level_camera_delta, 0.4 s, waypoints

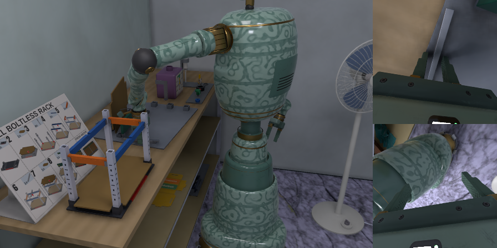R 494 967 1850, -35 87 -35, 61 49 62, 110. L -223 744 1432, 0 100 1, 18 -1 98, 30. Base. Camera 1566, -1 42 91, 100 2 0

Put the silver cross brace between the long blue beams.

R500500500 L500499500500500500470 B500500500
